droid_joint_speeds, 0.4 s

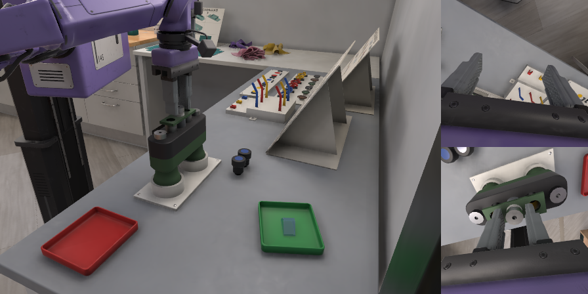R joints 110 75 83 127 -37 -120 -63, 394 -277 1037, 0 0 -100, -42 -91 0, 34. L joints 142 40 68 124 100 99 -137, 345 98 1114, 0 0 -100, 0 100 0, 94. Torso joints 752. Base. Camera 546 -909 1269, -8 89 -46, 99 10 2

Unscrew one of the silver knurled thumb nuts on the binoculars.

[0.20, 0.00, -0.20, 0.01, -0.01, 0.07, 2.01, 0.64, 0.00, 0.00, 0.00, 0.00, 0.00, 0.00, 0.00, 0.00, -0.001, 0.000, 0.000, 0.000]
